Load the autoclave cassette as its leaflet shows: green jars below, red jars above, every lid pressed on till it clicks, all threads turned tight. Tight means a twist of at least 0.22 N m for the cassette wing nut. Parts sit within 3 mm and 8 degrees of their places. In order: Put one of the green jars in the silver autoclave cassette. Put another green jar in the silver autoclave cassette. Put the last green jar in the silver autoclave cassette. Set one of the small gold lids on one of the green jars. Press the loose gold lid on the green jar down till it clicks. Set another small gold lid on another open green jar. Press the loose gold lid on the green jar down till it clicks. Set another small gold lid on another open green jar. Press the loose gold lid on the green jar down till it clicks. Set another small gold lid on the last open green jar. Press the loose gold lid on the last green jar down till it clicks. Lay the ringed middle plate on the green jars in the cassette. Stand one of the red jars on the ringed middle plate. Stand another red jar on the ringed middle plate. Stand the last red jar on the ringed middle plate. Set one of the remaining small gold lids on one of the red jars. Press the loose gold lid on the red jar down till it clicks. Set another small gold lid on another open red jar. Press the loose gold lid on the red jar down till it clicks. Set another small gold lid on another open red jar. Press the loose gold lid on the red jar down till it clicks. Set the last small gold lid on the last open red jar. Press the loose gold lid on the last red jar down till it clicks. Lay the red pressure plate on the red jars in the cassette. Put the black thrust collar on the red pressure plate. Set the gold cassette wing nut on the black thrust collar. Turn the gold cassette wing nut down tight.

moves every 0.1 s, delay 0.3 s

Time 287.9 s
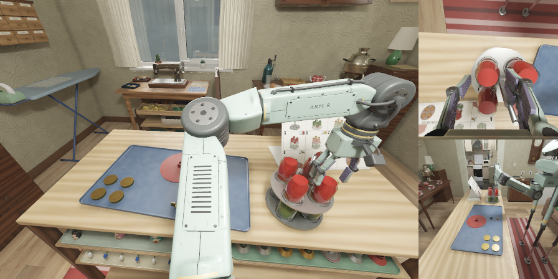C535 R587587334500600500400500504069e499544328

R438495495e442504487
R438497496e443507484
R437498497499501501500e444511482
R437500497e446514479
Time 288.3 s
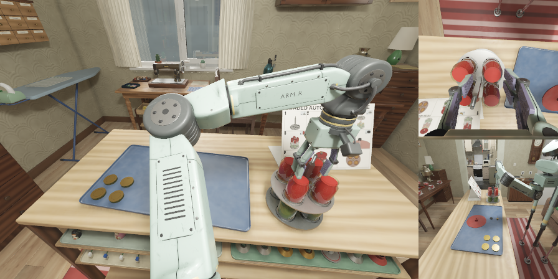C535 R564582332501600501400501504063e476543323

R438502499499502501500e449516476
R438507503e450516471
R440512506499501501500e453509464
R442518509499501501500e457502457
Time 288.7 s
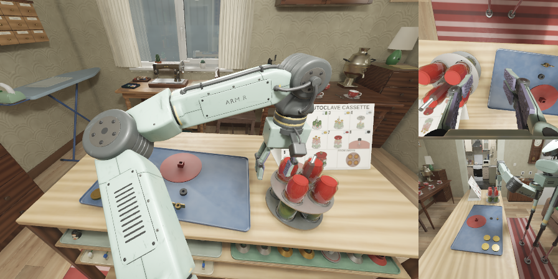C535 R537581331501600501400501505063e453549314

R443521511500502501500e462507459
R441521511500502501500e465505455
R441519509500502500500e470508457
R441517508e475509459
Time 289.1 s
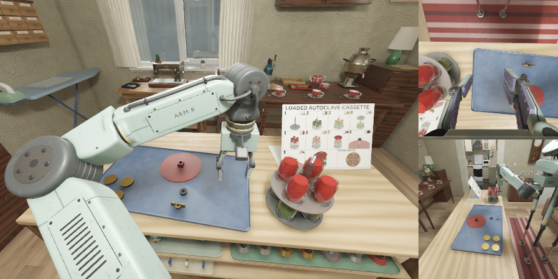C535 R512588335500600500400500508063e433553297

R440518508500502501500e479505459
R439518509e482509463
R440517509500502501500e486506465
R440517508e490502467
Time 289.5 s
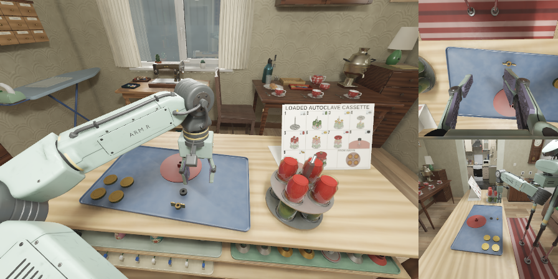C535 R486596339501600500401501510063e422556278

R439517508500501501500e491506472
R441517509501502500500e492514480
R440519510e493516485
R441519510500501501500
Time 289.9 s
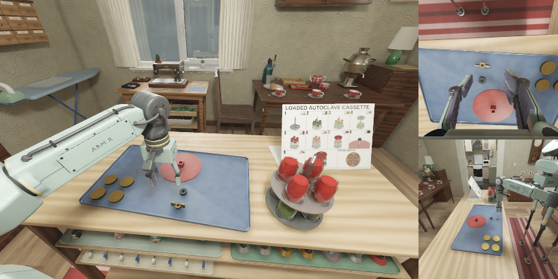C535 R460604342500600499401500513063e417559265

R441519510500501501500
R441520511501501501500e497514497
R442520511501501501500e498512500
R442520511e499511505
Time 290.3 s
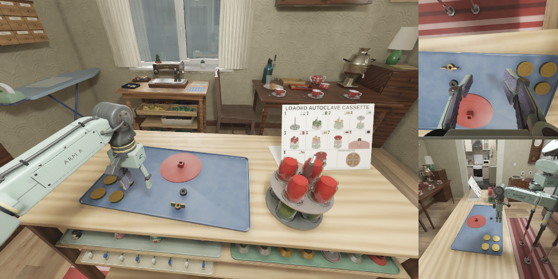C535 R434612346501600499401501515063e414567259

R443520512e500510509
R446520512e501510513
R452518511e502508514
R463514509e502507514
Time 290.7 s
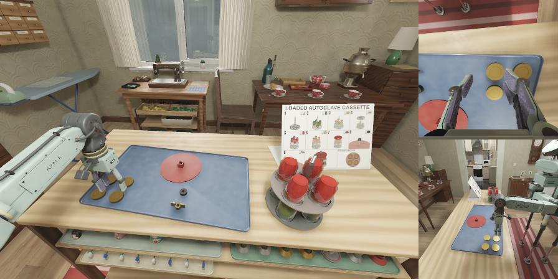C535 R408621350501600500401501516063e413572261

R476509507
R489505504
hold
R500499502500501501500
